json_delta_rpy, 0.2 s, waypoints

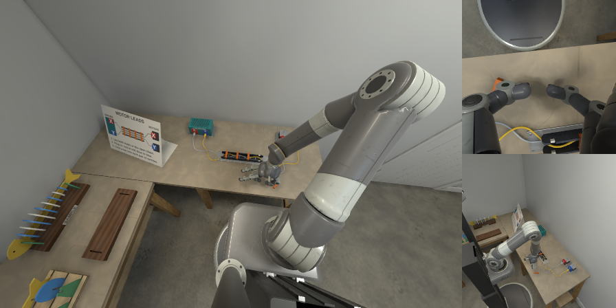R 359 34 854, -17 9 -98, 13 99 7, 22, tips 0 -24 157, 30 125 157, 0 21 160, -30 125 157. Base. Camera 8 167 1693, 52 8 -85, 15 -99 0

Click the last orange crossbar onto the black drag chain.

{"arm": {"position": {"x": 2.1, "y": -11.8, "z": -0.1}, "rotation": {"roll": -0.2, "pitch": -1.6, "yaw": -3.0}, "thumb": {"thumb_x": 0.0, "thumb_y": 0.1, "thumb_z": 0.0}, "index": {"index_x": 0.0, "index_y": 0.0, "index_z": -0.8}, "middle": {"middle_x": 0.0, "middle_y": 0.1, "middle_z": -0.1}, "ring": {"ring_x": 0.0, "ring_y": 0.4, "ring_z": -0.4}}}
